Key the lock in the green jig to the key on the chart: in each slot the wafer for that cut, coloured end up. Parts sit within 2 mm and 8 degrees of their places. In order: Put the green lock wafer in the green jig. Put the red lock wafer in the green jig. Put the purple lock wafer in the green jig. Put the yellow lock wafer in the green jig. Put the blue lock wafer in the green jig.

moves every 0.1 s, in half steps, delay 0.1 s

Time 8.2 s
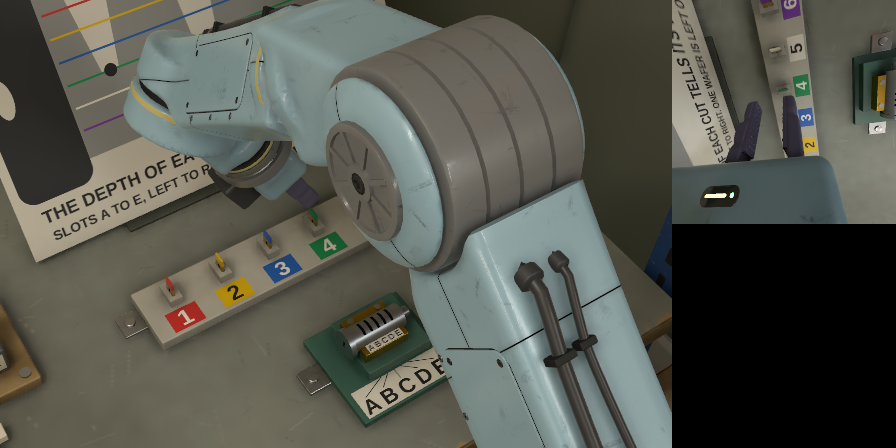C551 R499678403542586528555500417026e516588333

hold
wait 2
R510520503
R519540508
R518542510
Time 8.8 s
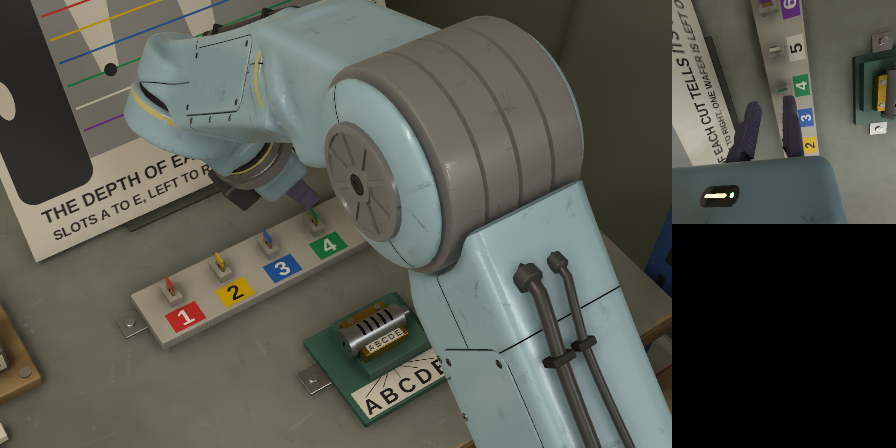C551 R501681403542586528555500417026e516590334

R514530508
R509516505
R503508503
R499502502
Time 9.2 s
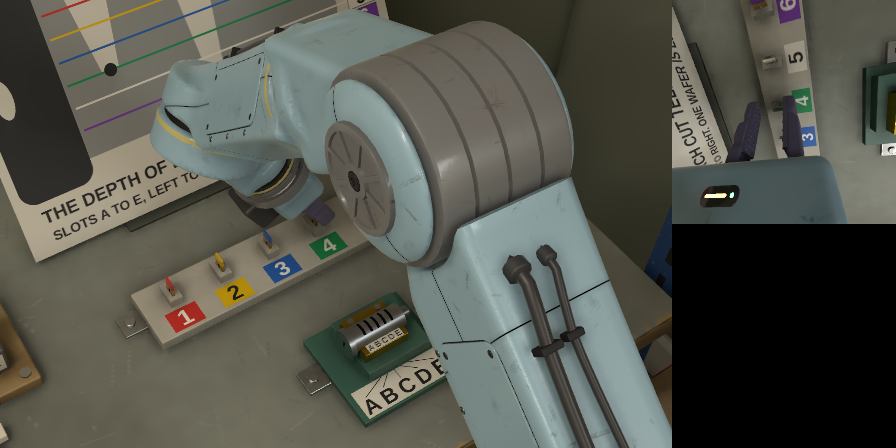C551 R503687405542586528555500417026e516592336

hold
hold
R500500500500500500474
hold
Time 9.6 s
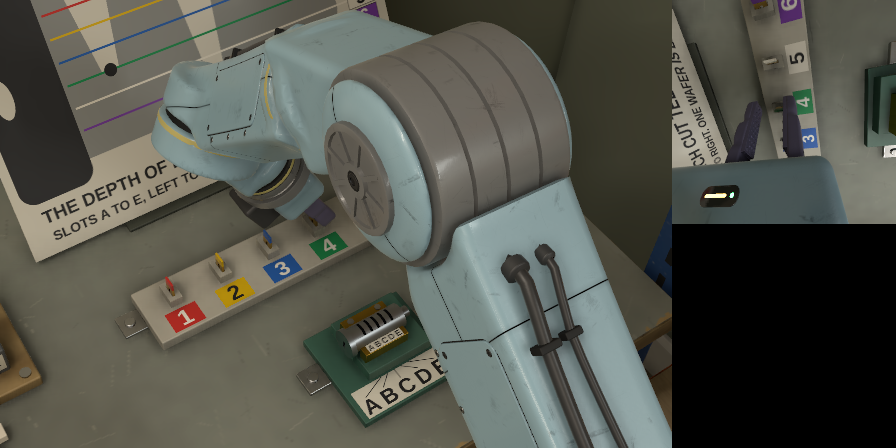C551 R503687405542586528555500417026e516592337

hold
hold
hold
hold
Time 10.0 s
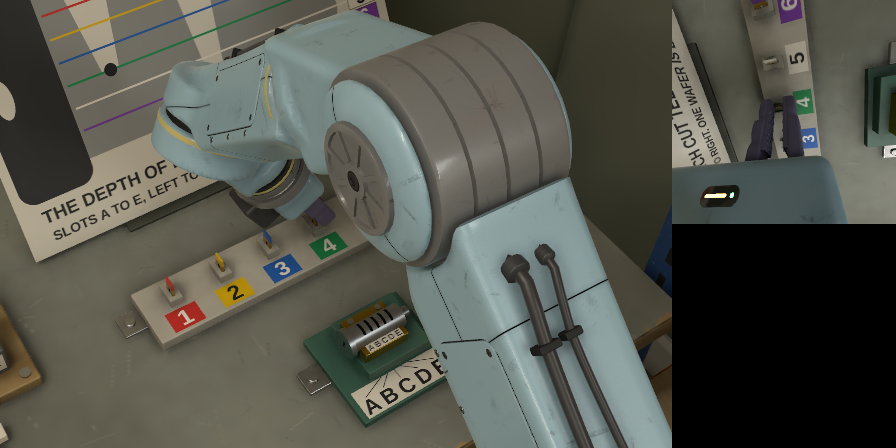C551 R503687405542586528555500417011e516592337

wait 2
R500490500
R501476498
R503454490
R507442477
